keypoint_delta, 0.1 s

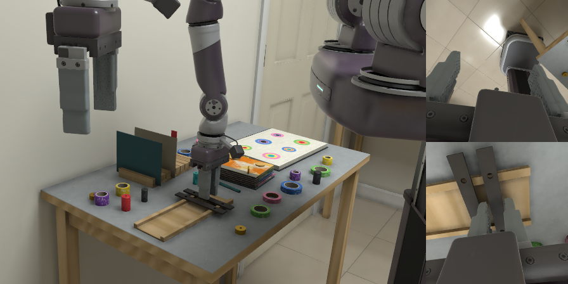R 18 482 1041, 0 100 0, 61 0 80, 22. L -138 154 546, 0 100 0, 8 0 100, 94. Base. Camera 515, 2 32 95, 100 -6 0

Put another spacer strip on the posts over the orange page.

R500505501499499499499499499 L500500500500500500500500500 B500500500
